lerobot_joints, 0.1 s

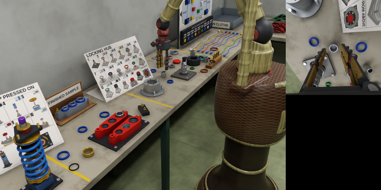R joints -6 30 30 87 1 34 95, 621 64 82, -1 1 -100, 100 -1 -1, 48. Torso joints 258. Base. Camera -621 1229 799, 69 -54 -48, -64 -77 -5
{"j1.pos": -5.7, "j2.pos": 29.6, "j3.pos": 29.7, "j4.pos": 86.5, "j5.pos": 1.3, "j6.pos": 34.2, "j7.pos": 95.3, "grip.pos": 37, "t1.pos": 257.7, "forward.pos": 0.0, "left.pos": 0.0, "turn_left.pos": 0.0}

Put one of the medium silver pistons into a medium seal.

{"j1.pos": -5.7, "j2.pos": 29.8, "j3.pos": 29.7, "j4.pos": 86.4, "j5.pos": 1.2, "j6.pos": 34.2, "j7.pos": 97.3, "grip.pos": 37, "t1.pos": 257.7, "forward.pos": 0.0, "left.pos": 0.0, "turn_left.pos": 0.0}
